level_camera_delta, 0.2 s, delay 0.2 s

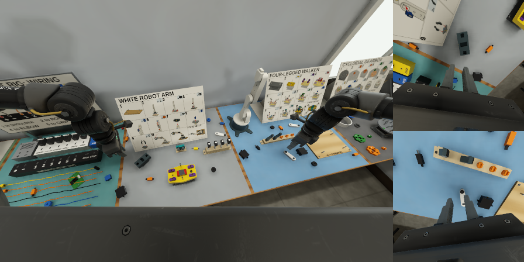R 484 586 323, -1 100 -1, 76 2 65, 26. L -325 527 257, 0 100 0, 46 0 -89, 19. Base. Head 0 55. Camera 1474, 0 82 57, 100 0 0

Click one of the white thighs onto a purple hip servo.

R513543504501502498500 L500500500500500500500 B500500500
